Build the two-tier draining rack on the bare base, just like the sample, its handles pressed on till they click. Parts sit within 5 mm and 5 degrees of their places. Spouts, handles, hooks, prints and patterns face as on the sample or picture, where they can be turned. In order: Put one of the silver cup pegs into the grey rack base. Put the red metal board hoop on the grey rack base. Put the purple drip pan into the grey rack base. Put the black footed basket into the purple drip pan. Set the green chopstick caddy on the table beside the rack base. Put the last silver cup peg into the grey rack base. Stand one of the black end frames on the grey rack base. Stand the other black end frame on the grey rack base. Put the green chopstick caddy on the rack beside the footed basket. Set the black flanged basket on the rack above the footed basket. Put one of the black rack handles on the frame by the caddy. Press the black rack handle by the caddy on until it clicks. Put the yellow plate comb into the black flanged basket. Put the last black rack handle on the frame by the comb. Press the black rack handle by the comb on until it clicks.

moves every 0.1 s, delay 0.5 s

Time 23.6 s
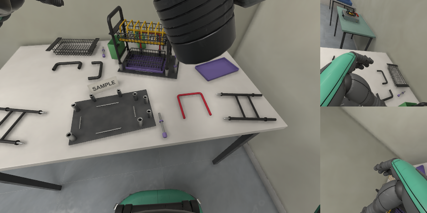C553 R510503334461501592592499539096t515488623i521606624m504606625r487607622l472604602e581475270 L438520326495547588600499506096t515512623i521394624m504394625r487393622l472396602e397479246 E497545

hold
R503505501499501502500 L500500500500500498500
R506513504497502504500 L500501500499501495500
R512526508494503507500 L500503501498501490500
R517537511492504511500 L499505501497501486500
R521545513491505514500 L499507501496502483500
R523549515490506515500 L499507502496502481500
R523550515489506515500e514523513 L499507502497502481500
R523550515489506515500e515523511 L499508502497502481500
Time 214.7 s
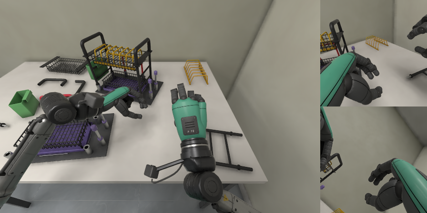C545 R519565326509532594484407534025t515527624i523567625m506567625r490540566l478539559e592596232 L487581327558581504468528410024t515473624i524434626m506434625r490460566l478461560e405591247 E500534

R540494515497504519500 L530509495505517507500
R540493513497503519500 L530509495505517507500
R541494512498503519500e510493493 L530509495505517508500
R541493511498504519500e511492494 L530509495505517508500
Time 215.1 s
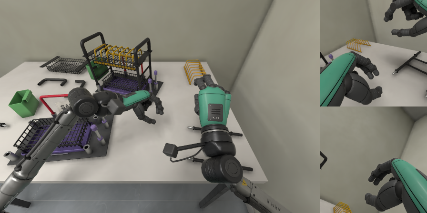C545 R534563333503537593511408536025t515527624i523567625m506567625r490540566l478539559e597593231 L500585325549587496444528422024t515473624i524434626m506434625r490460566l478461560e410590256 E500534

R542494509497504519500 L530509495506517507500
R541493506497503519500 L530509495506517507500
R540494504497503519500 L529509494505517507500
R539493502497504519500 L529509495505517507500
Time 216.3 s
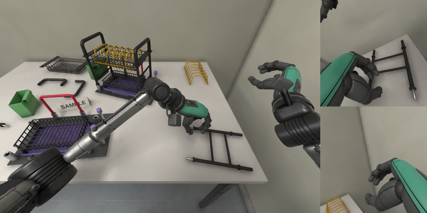C545 R581557342483541590577448538025t515527624i523567625m506567625r490540566l478539559e606585221 L534597318515599493402514485024t515473624i524434626m506434625r490460566l478461560e436582279 E500534

R511500499499501507500 L509503498502506502500e509491505
L504501499501502501500
hold
hold
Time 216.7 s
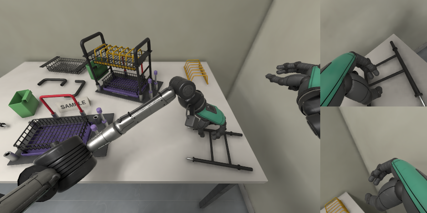C545 R596556342476538589590474535025t515527624i523567625m506567625r490540566l478539559e607584218 L546602317503600498401504511024t515473624i524434626m506434625r490460566l478461560e451575284 E500534

hold
L501508500e498499501
L502516500e497498502
L502521500499500500500e498500500
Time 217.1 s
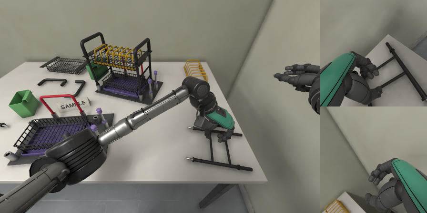C545 R600556342474537589592482534025t515527624i523567625m506567625r490540566l478539559e607585218 L550603316500600501402500518024t515473624i524434626m506434625r490460566l478461560e454572286 E500534

L502520500
L501518500
L500516499
L500514499
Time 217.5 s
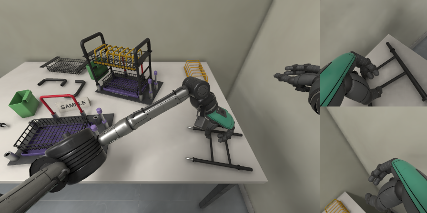C545 R600556342474537589592482534025t515527624i523567625m506567625r490540566l478539559e607585218 L550605316500600501402500518024t515473624i524434626m506434625r490460566l478461560e453572286 E500534

L500513500
L500508500
hold
Li500499500
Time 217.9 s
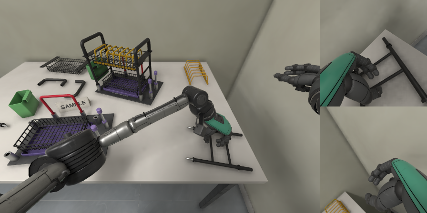C545 R600556342474537589592482534025t515527624i523567625m506567625r490540566l478539559e607585218 L551613316500600500402500518024t515473624i524434626m506434625r490460566l478461560e454574285 E500534

hold
hold
Lt500496500i500504500m500504500
L500501500
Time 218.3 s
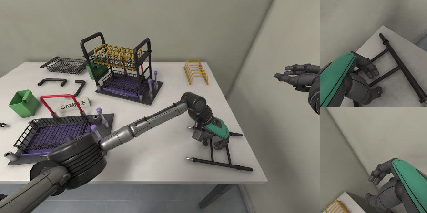C545 R600556342474537589592482534025t515527624i523567625m506567625r490540566l478539559e607585218 L551617316501600500402501518024t515473624i524435625m506434625r490460566l478461560e454575284 E500534

Li500505500m500505500
Lt500496500i500505500m500505500
Lt500496500i500505500
Lt500496500i500506500m500505500
L499502500500500500500t500496500i500506500m500505500
Lt500496500i500507499m500505500
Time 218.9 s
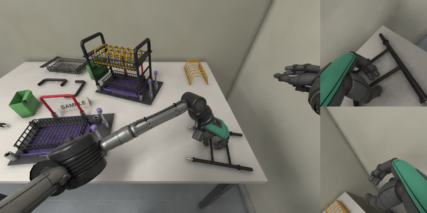C545 R600556342474537589592482534025t515527624i523567625m506567625r490540566l478539559e607585218 L551617316501600500402501518018t515470624i524438625m506438625r490460566l478461560e454575284 E500534

Lt500496500i500507499m500505500
Lt500498499i499503499m500501499
Lt501492497i498504498m500503497r500500498l501500498
Lt501487495i498506497m500505496r500500497
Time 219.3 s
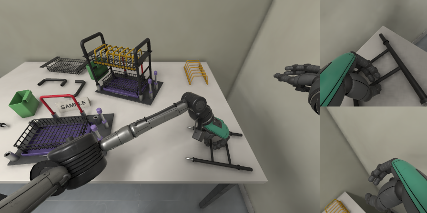C545 R600556342474537589592482534025t515527624i523567625m506567625r490540566l478539559e607585218 L551617316501600500402501518009t515466624i524442626m506443625r490460566l478461560e454575284 E500534

Lt502486495l501500497
Li499507498m499506498r500500497l501500497
Lr500500497
Lr500500497l500500498
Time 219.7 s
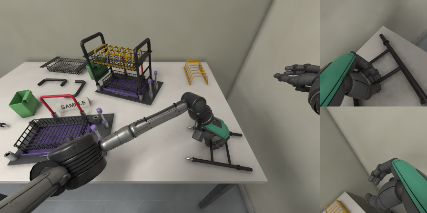C545 R600556342474537589592482534025t515527624i523567625m506567625r490540566l478539559e607585218 L551617316501600500402501518005t515465624i524446626m506445625r490460566l478461560e454575284 E500534

Lm500506497r500500497l500500498
Ll501501499
Li499504498
hold
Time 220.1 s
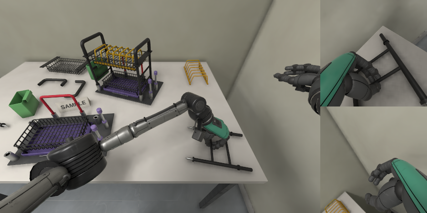C545 R600556342474537589592482534025t515527624i523567625m506567625r490540566l478539559e607585218 L551617316501600500402501518003t515464624i524446626m506445625r490460562l479461556e454575284 E500534

hold
hold
L499501500
hold
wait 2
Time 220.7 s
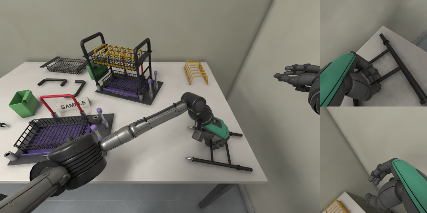C545 R600556342474537589592482534025t515527624i523567625m506567625r490540566l478539559e607585218 L551617316501600500402501518003t515464624i524446625m506446625r490460560l480461554e454575284 E500534

hold
L499496500
L499490500
L500482500l500501500
R500499500 L500478500
L500480500
L500485500
L500492499
